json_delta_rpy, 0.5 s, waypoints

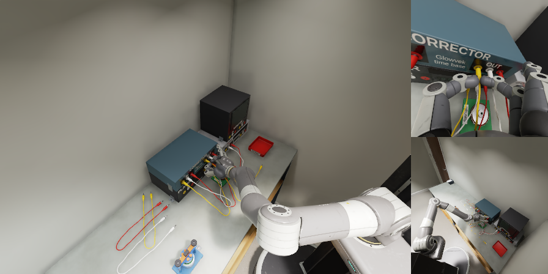R 494 -537 140, 37 -82 -44, -77 -54 35, 1, tips 0 -13 157, 30 100 175, 0 11 161, -30 100 175. Base. Camera 671 211 1017, -15 -73 -67, -98 20 -1

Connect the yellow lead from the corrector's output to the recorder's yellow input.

{"arm": {"position": {"x": -94.1, "y": -4.4, "z": 44.6}, "rotation": {"roll": 5.8, "pitch": 0.0, "yaw": -22.1}, "grip": 0.13, "thumb": {"thumb_x": 0.0, "thumb_y": -10.0, "thumb_z": 0.1}, "index": {"index_x": 0.0, "index_y": 19.7, "index_z": -13.4}, "middle": {"middle_x": 0.0, "middle_y": 9.8, "middle_z": -1.1}, "ring": {"ring_x": 0.0, "ring_y": 19.0, "ring_z": -12.5}}, "base": {"forward": -0.1, "left": 0.0, "turn_left": 0.0}}
